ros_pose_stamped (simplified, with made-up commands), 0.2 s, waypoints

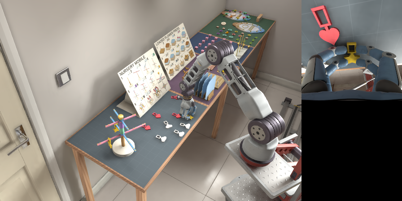R 339 -515 786, -5 13 -99, -93 -38 0, 19, tips 18 -18 130, 18 17 131, -18 18 130, -18 -18 131. Base. Camera 1164 559 2047, -34 -68 -64, -89 45 0
pose: {position: {x: 0.3387, y: -0.5155, z: 0.7857}, orientation: {x: -0.828, y: 0.557, z: 0.057, w: 0.037}}
gripper: {position: 0.0193}
thumb: {thumb_x: 0.0182, thumb_y: -0.0179, thumb_z: 0.1303}
index: {index_x: 0.0184, index_y: 0.0174, index_z: 0.1306}
middle: {middle_x: -0.0184, middle_y: 0.0178, middle_z: 0.1303}
ring: {ring_x: -0.0184, ring_y: -0.0176, ring_z: 0.1305}
base: {forward: 0.0000, left: 0.0000, turn_left: 0.000}

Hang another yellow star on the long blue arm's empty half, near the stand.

gripper: {position: 0.0129}
thumb: {thumb_x: 0.0182, thumb_y: -0.0154, thumb_z: 0.1303}
index: {index_x: 0.0184, index_y: 0.0137, index_z: 0.1306}
middle: {middle_x: -0.0184, middle_y: 0.0141, middle_z: 0.1303}
ring: {ring_x: -0.0184, ring_y: -0.0141, ring_z: 0.1305}
base: {forward: -0.0001, left: 0.0001, turn_left: 0.000}
